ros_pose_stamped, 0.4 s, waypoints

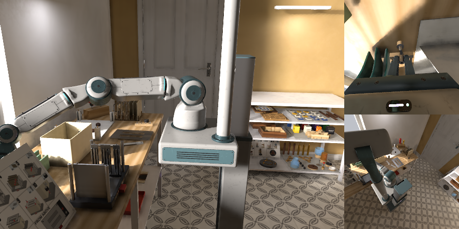R 691 413 74, 0 46 -89, -100 -1 0, 13. Base. Camera 37 1153 623, 8 -95 -29, -100 -9 1
pose: {position: {x: 0.6908, y: 0.4134, z: 0.0736}, orientation: {x: -0.690, y: 0.684, z: 0.169, w: 0.168}}
gripper: {position: 0.0131}
base: {forward: 0.0000, left: 0.0000, turn_left: 0.000}

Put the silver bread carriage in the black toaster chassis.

pose: {position: {x: 0.6705, y: 0.2837, z: 0.1438}, orientation: {x: -0.691, y: 0.681, z: 0.173, w: 0.169}}
gripper: {position: 0.0000}
